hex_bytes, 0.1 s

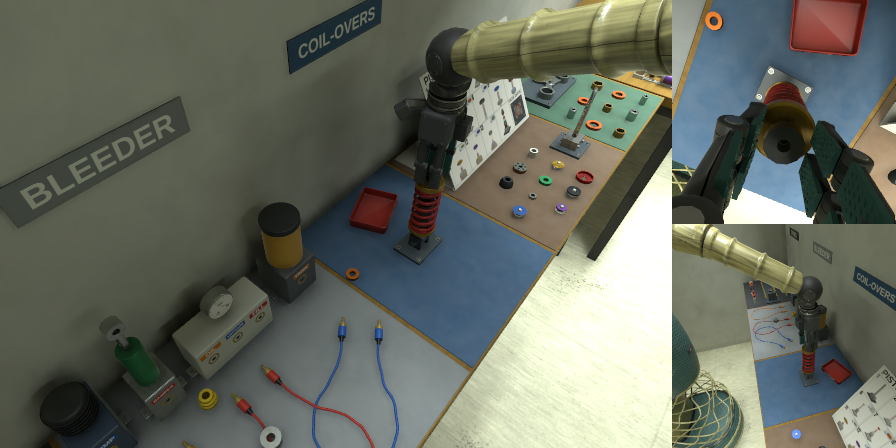R 181 588 670, 1 100 0, 52 -1 85, 40. Camera 818, -1 74 67, 100 1 0

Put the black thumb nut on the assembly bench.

80080080080180180BFF4
